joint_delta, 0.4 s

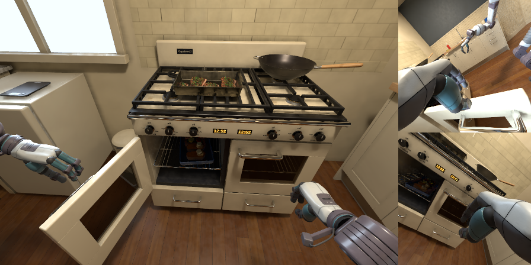R joints 55 51 -43 128 13 -60 48, 667 -151 771, 33 8 -94, 91 26 34, 18, tips 21 39 153, 30 77 155, 6 77 154. L joints 3 56 43 95 118 -93 -81, 440 611 824, 14 -32 -94, -34 88 -35, 35, tips 21 -30 153, 30 -86 154, 6 -85 154. Torso joints 360. Base. Head 22 37. Camera 238 32 1324, 74 30 -60, 38 -93 0

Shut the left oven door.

R501500500501501498500499t500500500i500500500m500501500 L518519442400494464390501t500500500i500499500 T499 B500500500
